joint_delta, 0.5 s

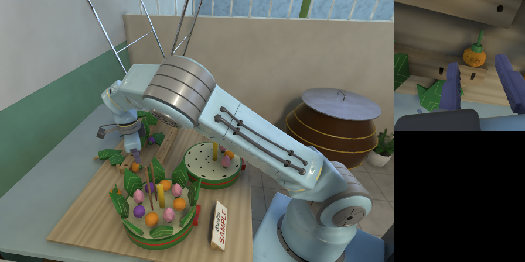R joints -39 51 -51 87 15 79 87, 607 86 73, -10 -4 -99, -77 64 5, 39. Torso joints 441. Base. Camera 121 448 547, 47 -68 -56, -82 -57 1

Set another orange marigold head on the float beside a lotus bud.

R472544443490537540678500 B500500500
